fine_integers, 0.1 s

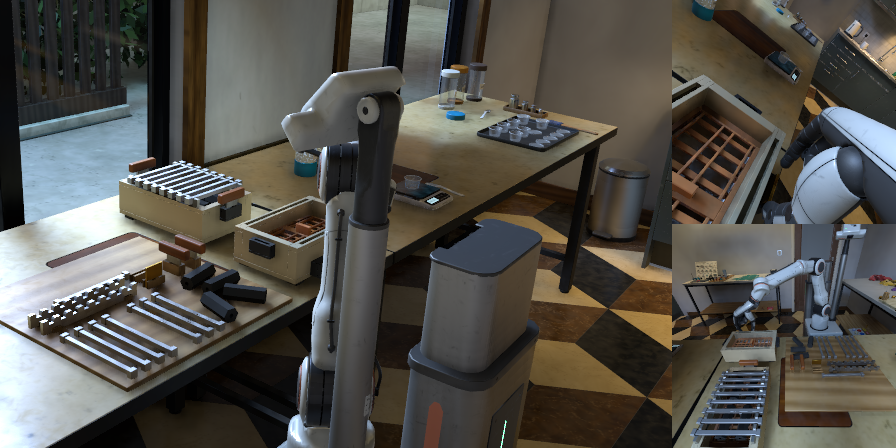R 386 -574 96, 0 -2 -100, -2 -100 2, 33, tips 21 29 177, 21 105 178, 9 62 95, -14 58 83, -31 58 75. Base. Camera -575 1061 867, 49 -79 -38, -83 -55 8
38645,-57431,9618,31237,-354,-44,3301,2055,2896,17655,2100,10460,17834,927,6195,9453,-1436,5842,8301,-3120,5780,7513,0,0,0

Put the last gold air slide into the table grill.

38728,-57322,13122,31247,-344,-61,3357,2143,2853,17654,2176,10494,17760,927,6195,10353,-1465,5744,8938,-3120,5680,8013,-5,-18,0
